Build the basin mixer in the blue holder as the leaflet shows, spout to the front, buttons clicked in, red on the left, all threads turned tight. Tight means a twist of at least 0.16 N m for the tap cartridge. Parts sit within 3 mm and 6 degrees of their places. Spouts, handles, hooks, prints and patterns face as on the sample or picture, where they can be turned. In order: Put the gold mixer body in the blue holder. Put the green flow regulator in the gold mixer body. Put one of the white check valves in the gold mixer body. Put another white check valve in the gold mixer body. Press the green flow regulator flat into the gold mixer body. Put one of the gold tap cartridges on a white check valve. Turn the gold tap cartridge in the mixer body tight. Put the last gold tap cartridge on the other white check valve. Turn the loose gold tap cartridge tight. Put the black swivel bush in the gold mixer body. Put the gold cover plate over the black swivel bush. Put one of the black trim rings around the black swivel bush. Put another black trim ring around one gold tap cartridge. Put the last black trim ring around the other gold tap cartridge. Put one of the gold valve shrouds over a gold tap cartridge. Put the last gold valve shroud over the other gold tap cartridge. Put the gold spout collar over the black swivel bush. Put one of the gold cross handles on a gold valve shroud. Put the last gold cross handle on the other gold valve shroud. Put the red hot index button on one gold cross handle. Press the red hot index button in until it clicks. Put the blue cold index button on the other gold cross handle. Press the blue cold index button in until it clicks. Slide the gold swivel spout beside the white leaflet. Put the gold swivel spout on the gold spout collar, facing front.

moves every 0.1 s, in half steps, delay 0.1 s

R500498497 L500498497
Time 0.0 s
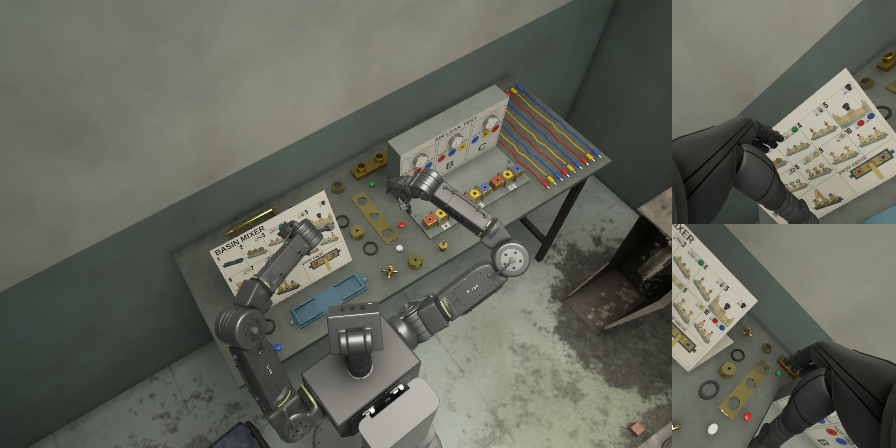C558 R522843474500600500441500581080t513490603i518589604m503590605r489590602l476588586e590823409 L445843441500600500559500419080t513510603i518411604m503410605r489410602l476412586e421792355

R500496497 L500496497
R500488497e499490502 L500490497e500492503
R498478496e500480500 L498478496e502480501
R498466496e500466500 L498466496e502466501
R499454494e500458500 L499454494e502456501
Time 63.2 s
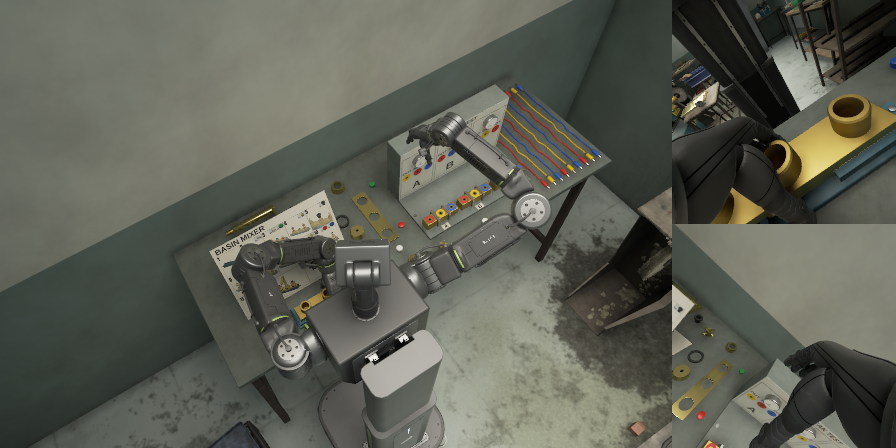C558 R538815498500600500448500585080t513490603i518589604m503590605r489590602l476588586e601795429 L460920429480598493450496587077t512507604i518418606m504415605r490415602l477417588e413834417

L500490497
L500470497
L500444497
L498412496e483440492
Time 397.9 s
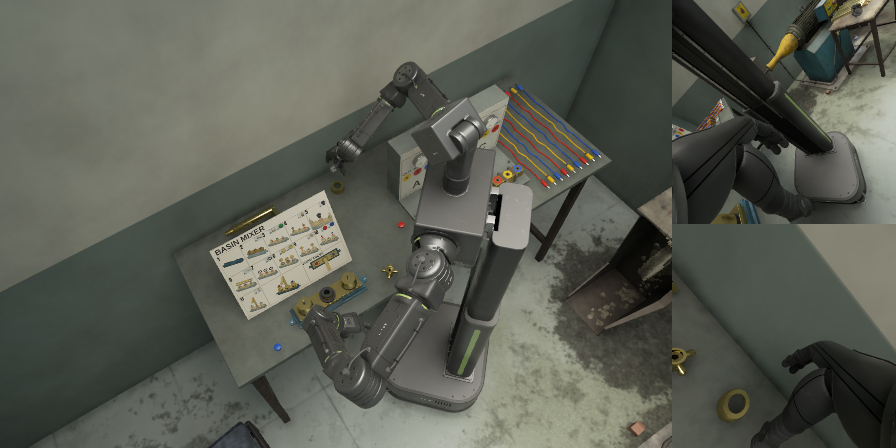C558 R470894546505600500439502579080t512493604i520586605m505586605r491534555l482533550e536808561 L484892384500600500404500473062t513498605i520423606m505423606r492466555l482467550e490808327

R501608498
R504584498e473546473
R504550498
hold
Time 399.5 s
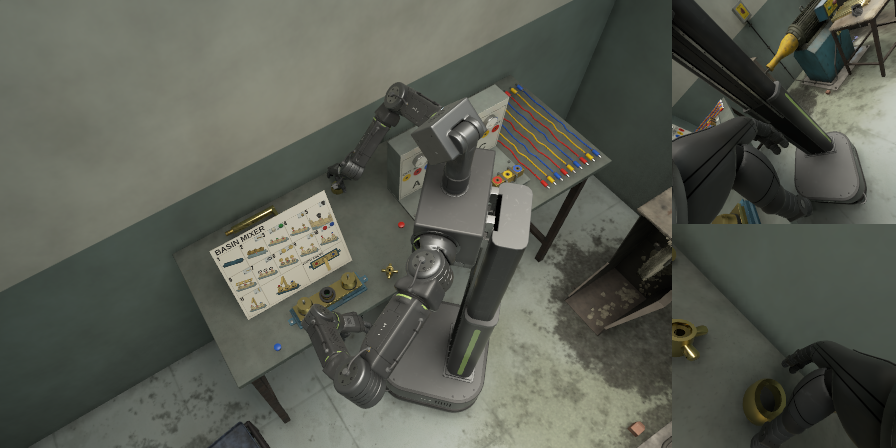C558 R468916546500600500441500581080t512493604i520586605m505586605r491534555l482533550e530820555 L484892384500600500404500473062t513498605i520423606m505423606r492466555l482467550e490808327

R501524498t500506500i500496500m500495500
R500528500501500498500t500505500i500496500m500495500
R502528501t500506500i500496500m500495500
R502526501t500506500i500496500m500495500
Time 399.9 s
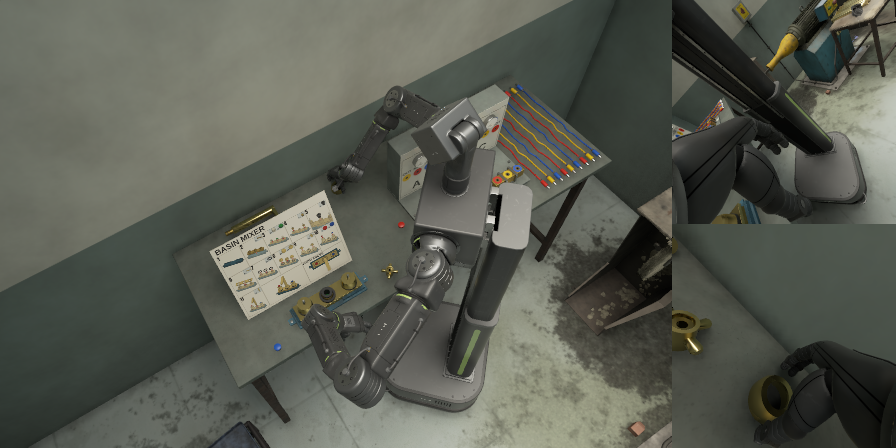C558 R468920546500600500441500581067t513500604i520580606m505580605r491534555l482533550e529822554 L484892384500600500404500473062t513498605i520423606m505423606r492466555l482467550e490808327

R503520500t500506500i500496500m500495500
Rt500506500i500496500m500495500
R503504500t500505500i500496500m500495500
Rt500505500i500496500m500495500
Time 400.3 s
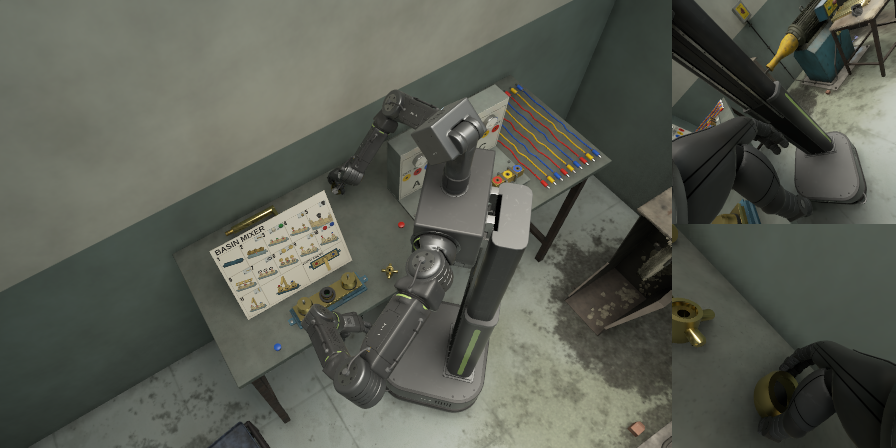C558 R468923546500600500441500581054t513507604i520575606m505573605r491534555l482533550e528825552 L484892384500600500404500473062t513498605i520423606m505423606r492466555l482467550e490808327

Rt500504500i500496500m500495500
Rt500504500i500496500m500495500
Rt500499500i500496500m500501500
Ri500495500m500501500
Rt500503500i500499500m500498500
Rt501514499i500496500m500493499r500500499l500500499
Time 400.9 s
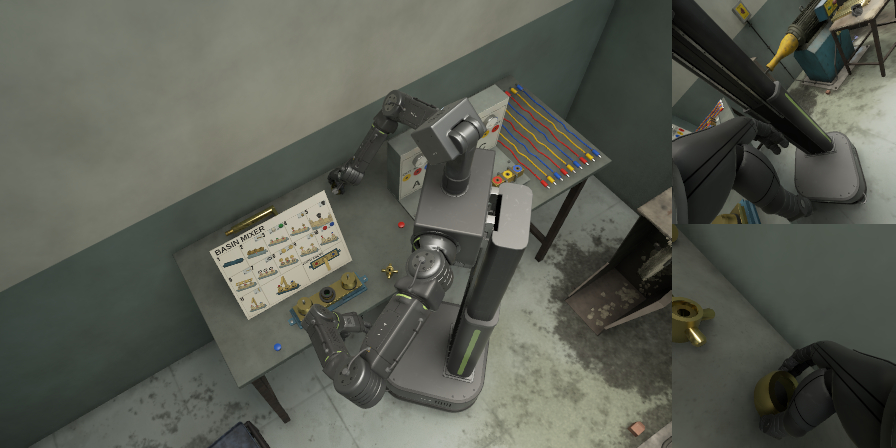C558 R468924546500600500441500581049t513508604i520570606m505571605r491534555l482533550e528825552 L484892384500600500404500473062t513498605i520423606m505423606r492466555l482467550e490808327

Rt502523497i499492499m500489498r500500497l501500498
Rt502524496i499490499m500489498
Rt501523495i499488498m500487497l501500498
Rt501523495r500500498l501500498
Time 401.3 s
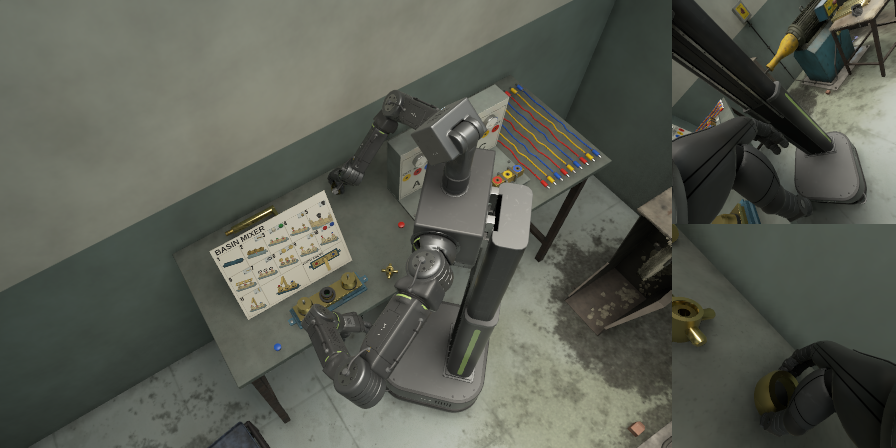C558 R468924546500600500441500581045t513512605i520569605m505570605r492534553l482533548e528825552 L484892384500600500404500473062t513498605i520423606m505423606r492466555l482467550e490808327

Rr500500498
Rr500500498l500500498
hold
Rr500500498l500500498
hold
R503496500
R505480494r500501498l500501499
R508460483502498501500
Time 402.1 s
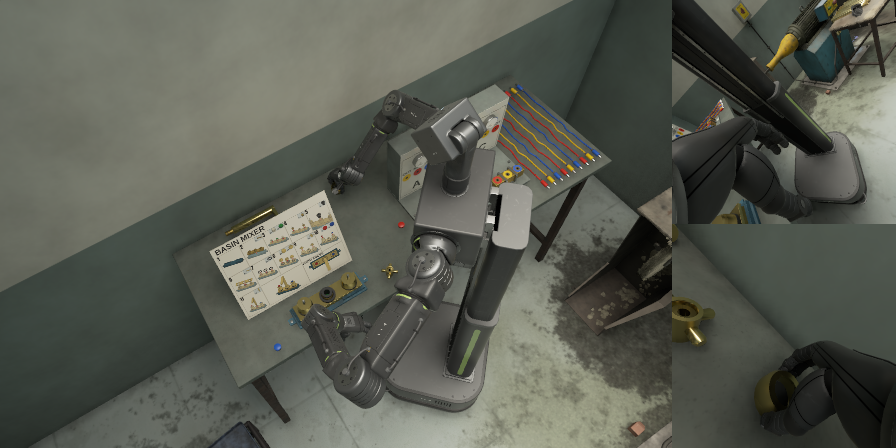C558 R468924546501600500441500581045t513512605i520569605m505569605r492533549l482533544e528825552 L484892384500600500404500473062t513498605i520423606m505423606r492466555l482467550e490808327

R522442456502486501500
R535432428500472500500e521464525 L503500500
R548432405500462500500e522466523
R551434395500456500500e518468519
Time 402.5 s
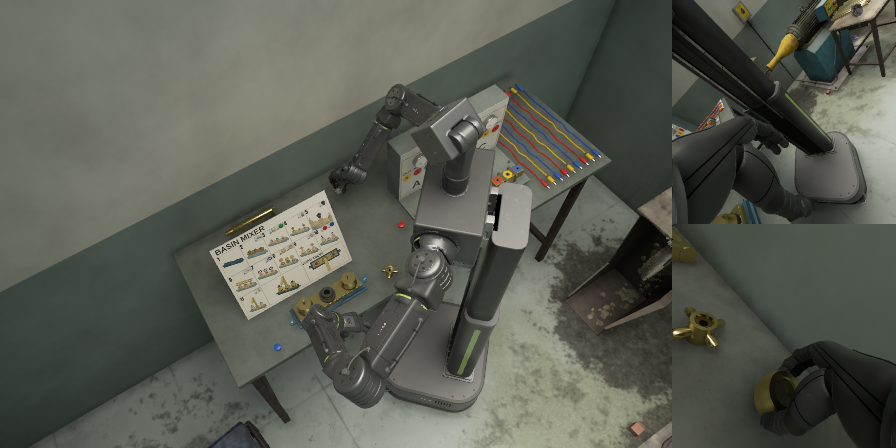C558 R471915540500600501435499576045t513512605i520569605m505569605r492534548l482534544e531821556 L484892384500600500404500473062t513498605i520423606m505423606r492466555l482467550e490808327

R552440393500454500500
R551444395498452499500
R548448398498452499500
R546450401498450499500
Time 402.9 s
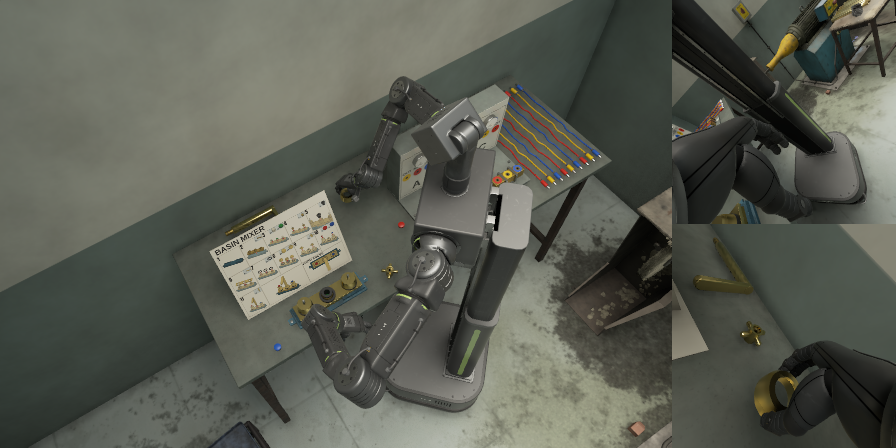C558 R479905522500600501418499557045t513512605i520569605m505569605r492534548l482534544e534817558 L484892384500600500404500473062t513498605i520423606m505423606r492466555l482467550e490808327

R546452404498450499500e494488501
R543454404498450499500e485490496
R538454405500452500500e476494491
R529458403500452500500e466498485
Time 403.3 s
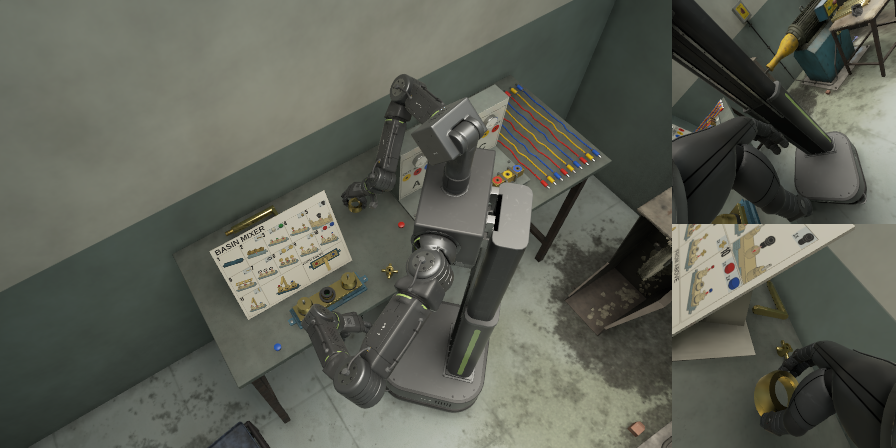C558 R487896505500600501405500531045t513512605i520569605m505569605r492534548l482534544e534815559 L484892384500600500404500473062t513498605i520423606m505423606r492466555l482467550e490808327

R519462403500452500500e452496480
R509466399498452499500e440496470
R497472398498452499500e430496462
R486476399498452499500e425494453
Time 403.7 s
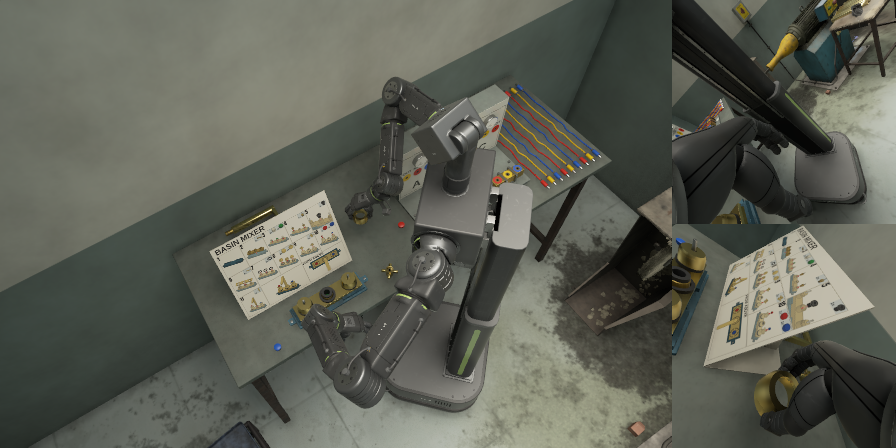C558 R491890488500600501400500502045t513512605i520569605m505569605r492534548l482534544e527815556 L484892384500600500404500473062t513498605i520423606m505423606r492466555l482467550e490808327

R475482400500452500500e422492448
R465486403500452500500e423486443
R455492405500452500500e425484437
R447494406498452499500e427476434
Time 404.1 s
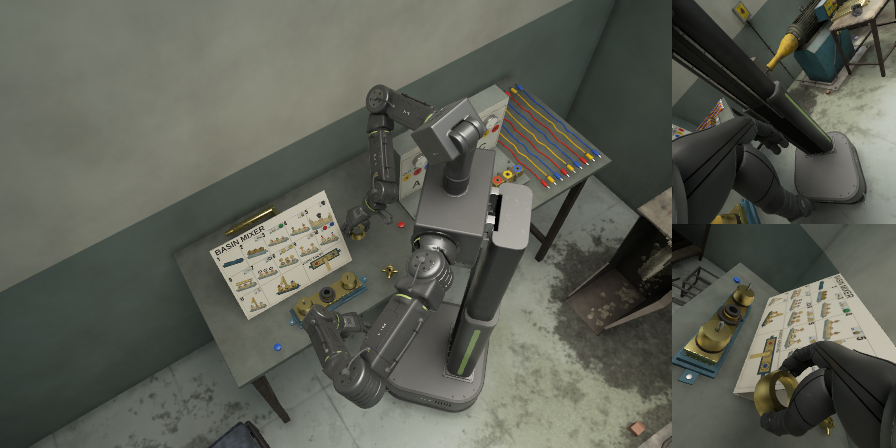C558 R487887471500600501403500474045t513512605i520569605m505569605r492534548l482534544e513813547 L484892384500600500404500473062t513498605i520423606m505423606r492466555l482467550e490808327

R443496405498452499500e430474431
R440498406497452500500e432468425
R439500403499452502500
R438502402499452502500
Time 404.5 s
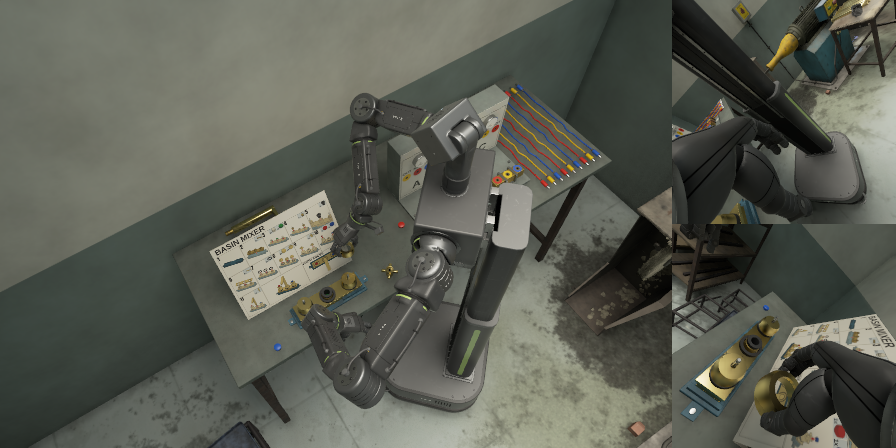C558 R477887455500600501415501448045t513512605i520569605m505569605r492534548l482534544e501809535 L484892384500600500404500473062t513498605i520423606m505423606r492466555l482467550e490808327

R435512399500452500500e447484403
R435528402500452500500e458508402
R445556415497456500500e476548414
R459580436497460500500e491568428
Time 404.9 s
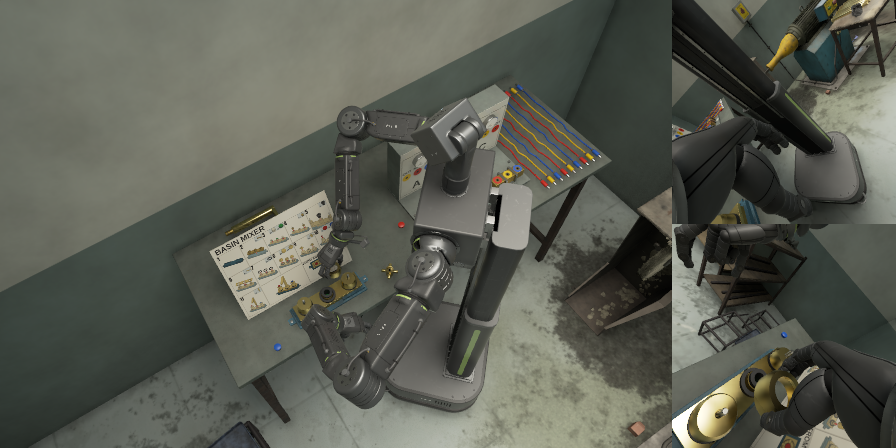C558 R466889437500600502434502425045t513512605i520569605m505569605r492534548l482534544e491806518 L484892384500600500404500473062t513498605i520423606m505423606r492466555l482467550e490808327

R476584466496470502500e503574451
R490574487498480503500e511564473
R500546500e510544488
Re507526495
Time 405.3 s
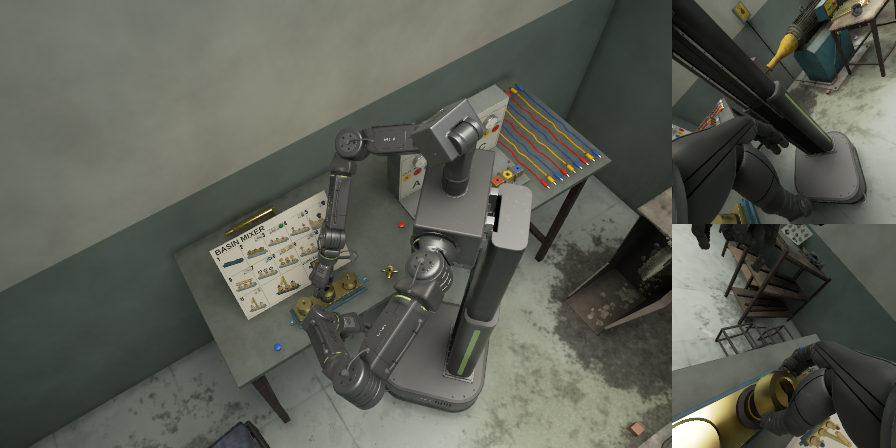C558 R460902428500600501450501413045t513512605i520569605m505569605r492534548l482534544e490817508 L484892384500600500404500473062t513498605i520423606m505423606r492466555l482467550e490808327

hold
R503500502500500500500
hold
hold
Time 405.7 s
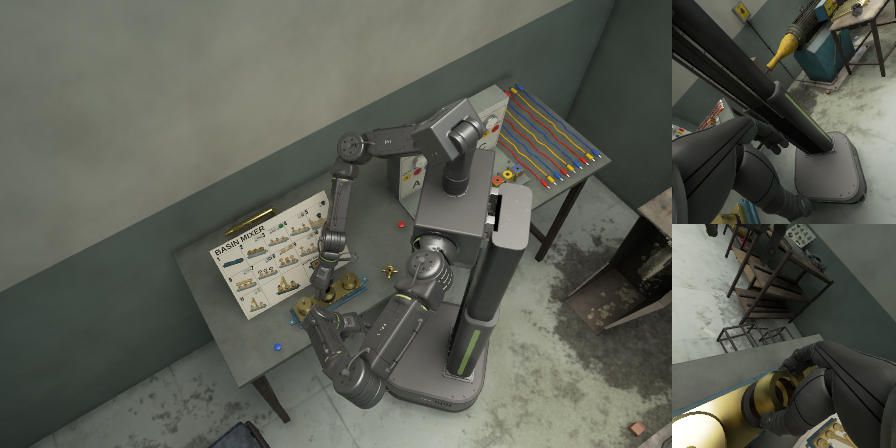C558 R460905428499600501451500413045t513512605i520569605m505569605r492534548l482534544e491820508 L484892384500600500404500473062t513498605i520423606m505423606r492466555l482467550e490808327

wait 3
R503498502
hold
hold
R503500502
R504504501e506514502
R504508501500500503500e511522506
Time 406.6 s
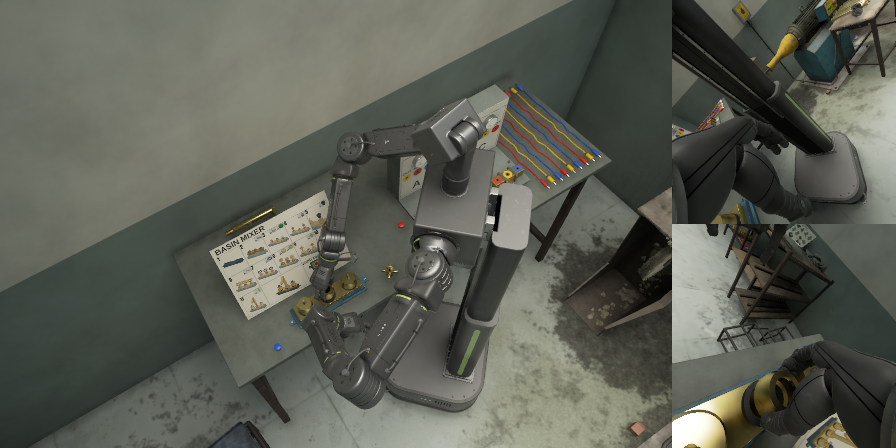C558 R460905429500600501451501413045t513512605i520569605m505569605r492534548l482534544e491820508 L484892384500600500404500473062t513498605i520423606m505423606r492466555l482467550e490808327

R504510501e512526504
R503512502e509520502
R503512502e505514497
R503512502e502510494
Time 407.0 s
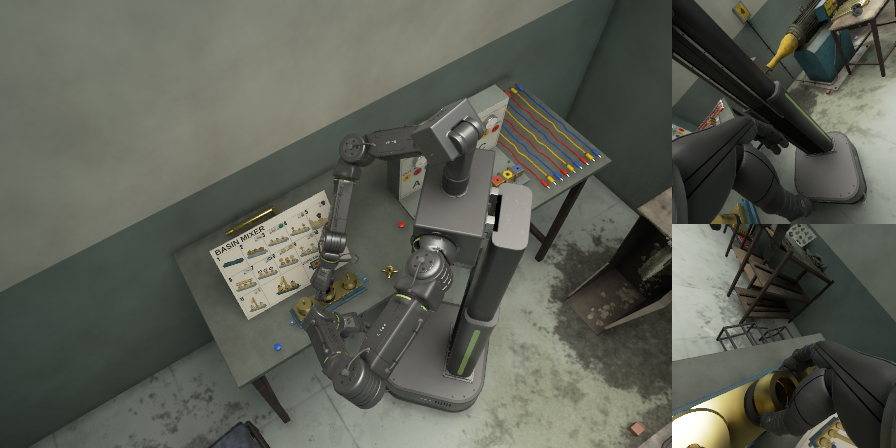C558 R460907429499600501451500413045t513512605i520569605m505569605r492534548l482534544e493824509 L484892384500600500404500473062t513498605i520423606m505423606r492466555l482467550e490808327

R504512501e502508494
R502512501e501508493
R503512502
R503510502
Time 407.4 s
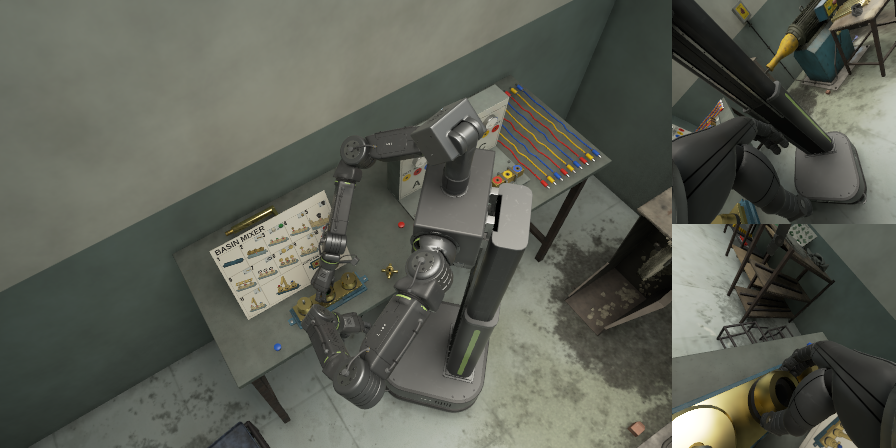C558 R460910429499600501451500413045t513512605i520569605m505569605r492534548l482534544e494826508 L484892384500600500404500473062t513498605i520423606m505423606r492466555l482467550e490808327

hold
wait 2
R502498501
hold
hold
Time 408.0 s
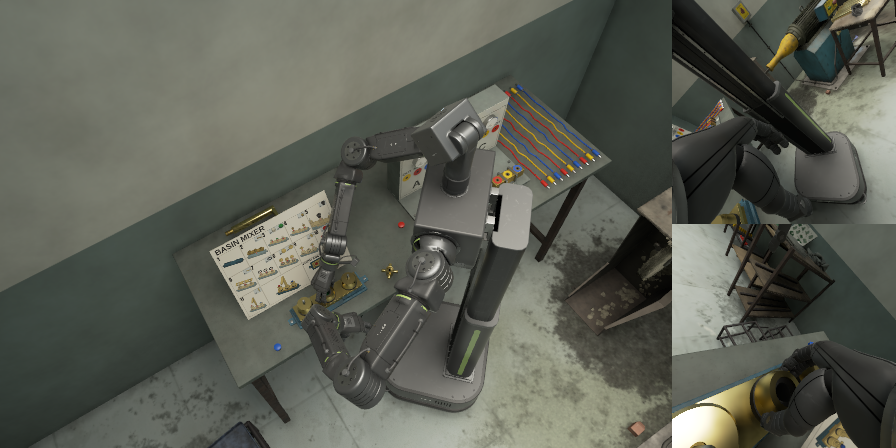C558 R460911429499600501451500413045t513511605i520569605m505569605r492534548l482534544e494826508 L484892384500600500404500473062t513498605i520423606m505423606r492466555l482467550e490808327

hold
R504500501t500514498i499493500m500492499r500501500
Rt500502500i500499500m500499500r500501500
R504502501t500499500i500501500m500501500r500499500
R503502502t500499500i500501500m500502500r500499500
Rt500499500i500502500m500502500
Rt500498500i500503500m500502500
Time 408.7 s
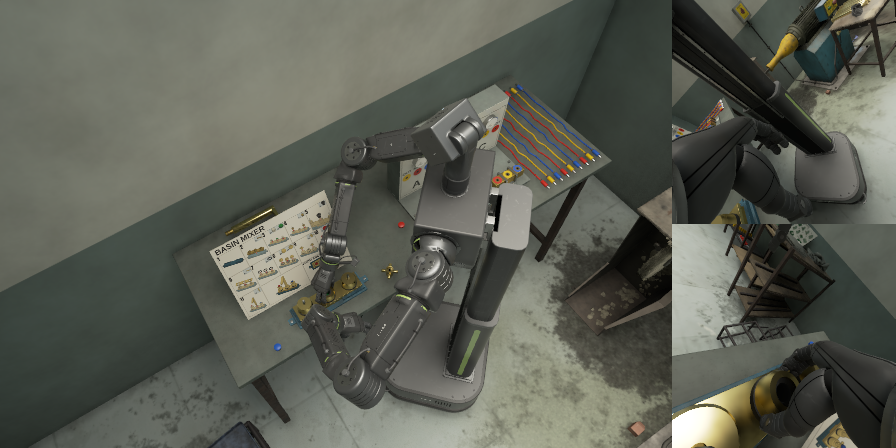C558 R460911429499600501451500413048t513509605i520570605m505571605r492534548l482534544e494826508 L484892384500600500404500473062t513498605i520423606m505423606r492466555l482467550e490808327

Rt500491500i500507500m500507500r500500502l500500501
Rt500492500m500506500r500500503
Rt500495500i500503500m500503500r500499503l500499504
Rr500500505
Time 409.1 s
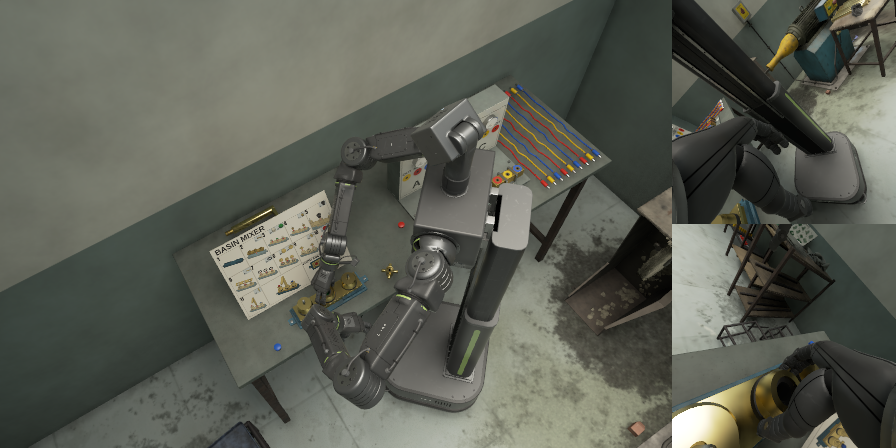C558 R460911429499600501451500413061t512503605i520576605m505577605r492534549l482534544e494827508 L484892384500600500404500473062t513498605i520423606m505423606r492466555l482467550e490808327

hold
hold
R503490500r500500502l501500502
R504472501
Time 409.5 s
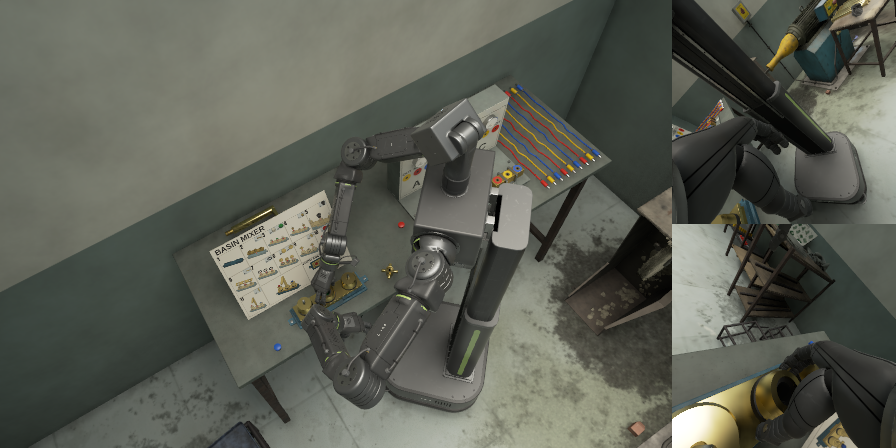C558 R460911429499600501451500413062t512502605i520577605m505577605r492534554l482533548e494827508 L484892384500600500404500473062t513498605i520423606m505423606r492466555l482467550e490808327

R506448505
R513420516l500500501
R525400530500498500500
R541398551e506430576
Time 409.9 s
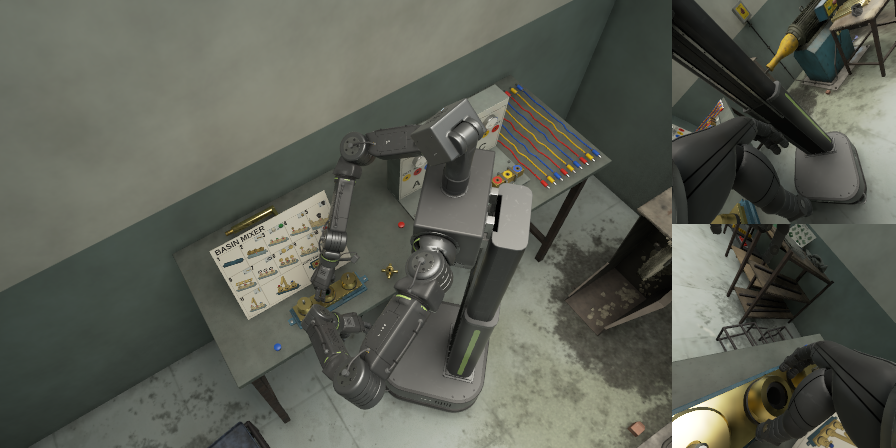C558 R461904429498600501451500413062t512502605i520577605m505577605r492533555l483533549e493823511 L484892384500600500404500473062t513498605i520423606m505423606r492466555l482467550e490808327

R556402568500498500500e517428588
R564412580500496500500e530436593
R569420586502496501500e542438598
R571428590e552438598
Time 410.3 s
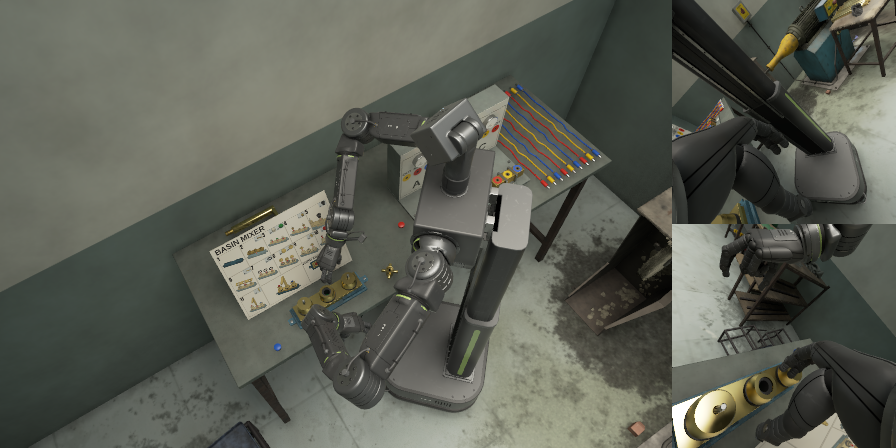C558 R468887439498600501452500412062t512502605i520577605m505577605r492533555l482533550e496811526 L484892384500600500404500473062t513498605i520423606m505423606r492466555l482467550e490808327

R572432596502496501500
R568436601
R562440606501496498500
R554448612501496498500
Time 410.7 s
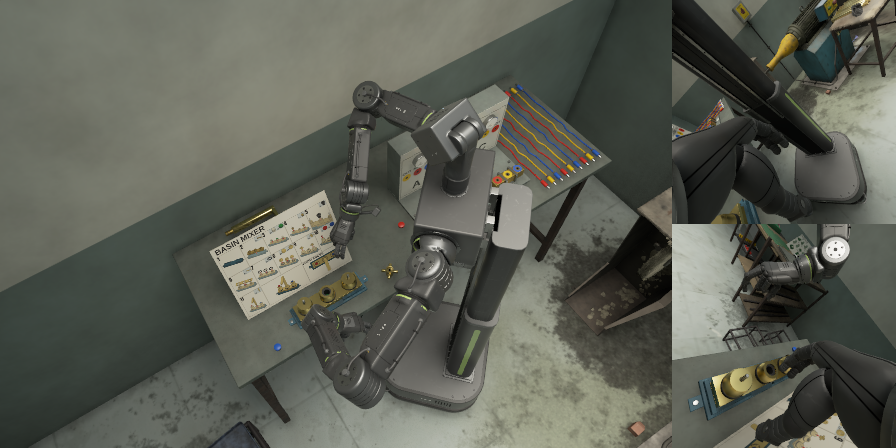C558 R480875455496600502454499411062t512502605i520577605m505577605r492533555l482533550e506802543 L484892384500600500404500473062t513498605i520423606m505423606r492466555l482467550e490808327

R542454618503496500500
R527462624502496501500e620448571
R511470627502496501500e630474565
R493482627e624512550
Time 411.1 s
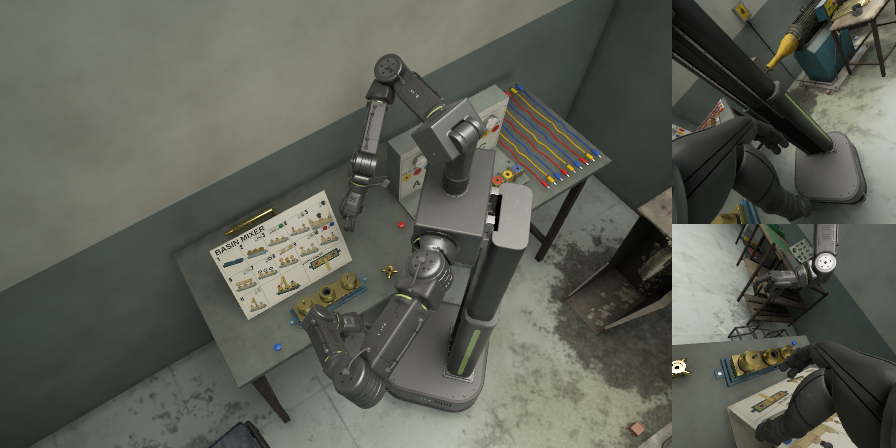C558 R487867475495600502456500410062t512502605i520577605m505577605r492533555l482533550e524790557 L484892384500600500404500473062t513498605i520423606m505423606r492466555l482467550e490808327

R477496628500496500500e604524537
R461512625502496501500e571526521
R451528619502496501500e534522509
R439546608502496501500
